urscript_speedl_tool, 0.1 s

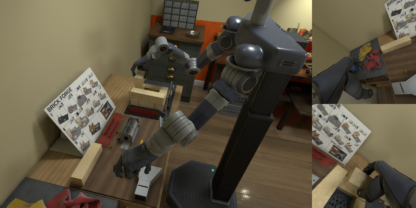R -49 612 1104, 0 100 0, -98 0 21, 43, tips 13 18 124, 23 76 125, 5 76 125, -10 43 56, -22 41 51. L -25 578 406, 0 100 0, 99 0 14, 65, tips 15 -7 124, 23 -87 125, 6 -87 126, -10 -40 66, -22 -39 60. Base. Camera 832, 5 59 80, 100 -8 0

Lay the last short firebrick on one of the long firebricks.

speedl(in_tool([0.004, 0.011, 0.011, 0.01, 0.04, 0.00]), a=5) # right
rq_move(180) # right
set_thumb([0.000, 0.000, 0.000]) # right
set_index([0.000, 0.000, 0.000]) # right
set_middle([0.000, 0.000, 0.000]) # right
set_ring([0.000, 0.000, 0.000]) # right
set_little([0.000, 0.000, 0.000]) # right
speedl(in_tool([0.000, 0.000, 0.000, 0.00, 0.00, 0.00]), a=5) # left
rq_move(84) # left
set_thumb([0.000, 0.000, 0.000]) # left
set_index([0.000, 0.000, 0.000]) # left
set_middle([0.000, 0.000, 0.000]) # left
set_ring([0.000, 0.000, 0.000]) # left
set_little([0.000, 0.000, 0.000]) # left
set_base([0.000, 0.000, 0.00])
